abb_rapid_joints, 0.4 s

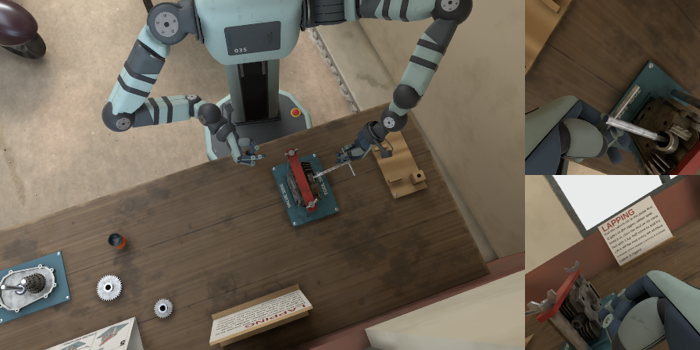R joints 50 44 56 131 -68 25 -70, 377 -15 101, 28 95 -17, 96 -29 -1, 0, tips 17 37 67, 15 40 104, 5 37 62, -8 34 55. L joints 138 61 19 120 21 -22 64, 427 196 125, 18 -95 -27, -1 -28 96, 0, tips 12 -52 97, 18 -35 102, 4 -24 94, -9 -37 47. Torso joints 770. Base. Camera 834 -45 1335, -31 2 -95, 13 99 -2
T_ROB_R: MoveAbsJ [50.5,44.3,56.2,131.0,-68.1,25.2,-69.8], vmax, fine, tool0;
T_ROB_R: g_MoveTo 0.0;
T_ROB_R: Set_thumb [17.4,37.2,67.3];
T_ROB_R: Set_index [14.7,40.1,104.2];
T_ROB_R: Set_middle [5.1,36.8,62.1];
T_ROB_R: Set_ring [-8.1,34.1,55.3];
T_ROB_L: MoveAbsJ [137.6,61.1,18.5,119.7,21.4,-21.8,63.8], vmax, fine, tool0;
T_ROB_L: g_MoveTo 0.0;
T_ROB_L: Set_thumb [12.4,-52.3,97.0];
T_ROB_L: Set_index [18.2,-35.0,102.4];
T_ROB_L: Set_middle [3.5,-23.9,94.2];
T_ROB_L: Set_ring [-8.6,-36.9,46.6];
Set_torso [770.1];
Set_base [0.0,0.0,0.0];

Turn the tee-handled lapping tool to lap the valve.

T_ROB_R: MoveAbsJ [50.7,44.2,56.3,130.9,-67.9,25.5,-69.5], vmax, fine, tool0;
T_ROB_R: Set_thumb [17.8,37.0,67.5];
T_ROB_R: Set_index [14.9,39.5,104.0];
T_ROB_R: Set_middle [5.2,36.8,62.0];
T_ROB_R: Set_ring [-8.1,34.1,55.2];
T_ROB_L: MoveAbsJ [131.4,78.3,9.9,126.0,-4.2,4.1,2.5], vmax, fine, tool0;
T_ROB_L: Set_thumb [18.4,-71.2,82.0];
T_ROB_L: Set_index [14.1,-21.2,94.0];
T_ROB_L: Set_middle [3.3,-23.4,93.8];
T_ROB_L: Set_ring [-8.5,-36.3,46.7];
Set_base [0.0,-0.1,0.0];
